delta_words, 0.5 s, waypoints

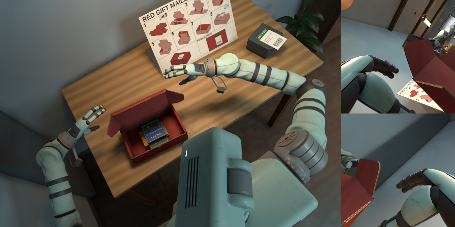R -78 786 504, -83 55 -5, -54 -83 -10, 75, tips 13 -3 105, 18 83 106, 4 85 106. L -354 804 370, 51 58 64, -46 81 -36, 81, tips 12 9 104, 18 -87 105, 3 -88 105. Base. Camera 1811, -11 90 42, 99 12 0

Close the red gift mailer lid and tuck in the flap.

R right 6 up 33 near 22 tipnear 15 cw 14 close 12t500506500i500494500m500494499 L right 0t500500500i500500500m500500500 B500500500
